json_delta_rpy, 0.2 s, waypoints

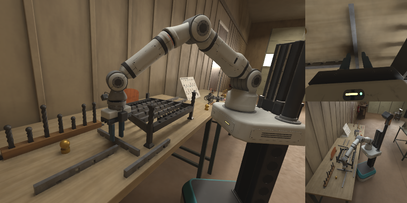R 676 240 36, 0 -1 -100, -59 -80 1, 34. Base. Camera 547 759 329, -1 -97 -26, -100 -1 7

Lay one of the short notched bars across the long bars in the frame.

{"arm": {"position": {"x": 2.3, "y": -2.4, "z": -12.7}, "rotation": {"roll": 0.0, "pitch": -0.1, "yaw": 0.0}}}
